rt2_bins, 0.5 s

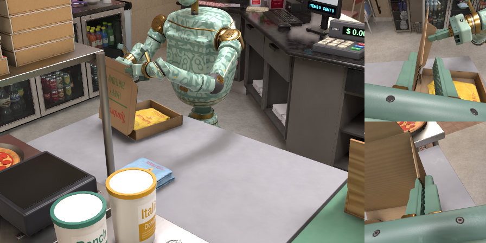R 542 -116 1085, 92 -8 -39, -9 -100 -1, 2. L 579 103 1177, -5 -96 -26, -97 11 -20, 26. Base. Camera 1730 1556 1810, -64 -64 -43, -70 71 -1

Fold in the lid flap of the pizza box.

0 128 128 128 128 128 128 255 131 130 127 126 111 128 237 128 128 128
